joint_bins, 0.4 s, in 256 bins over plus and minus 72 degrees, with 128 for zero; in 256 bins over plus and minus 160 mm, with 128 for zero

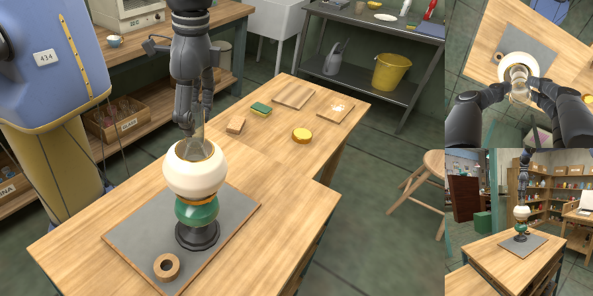R joints 142 20 -135 92 -67 47 45, 803 -168 398, 0 0 -100, -28 96 0, 30, tips 0 -27 176, 15 25 178, -15 27 178. Torso joints 679. Camera 1088 -573 746, -36 67 -65, 87 50 4

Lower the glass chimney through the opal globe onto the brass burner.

125 130 133 128 124 124 127 26 128 128 128 128 128 128 128 128 128 128
